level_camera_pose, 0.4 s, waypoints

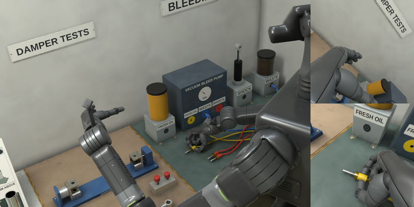R 67 1128 1350, -34 89 -29, -64 0 77, 3, tips 18 33 106, 19 59 107, 6 44 66, -10 40 59, -21 40 54. L -223 737 1120, 49 17 86, 87 -21 -45, 96, tips 15 12 123, 21 -106 124, 4 -106 125, -13 -107 122, -28 -104 102. Base. Camera 1124, -5 54 84, 100 8 0
R517782588466589471436500577003t500500500i500500500m500500500r500500500l500500500 L444684530549517586587479455096t500500500i500500500m500500500r500500500l500500500 B500500500

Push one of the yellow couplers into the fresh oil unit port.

R517780588465589472438501579000t500506497i501492496m500501497r500501498l500501498
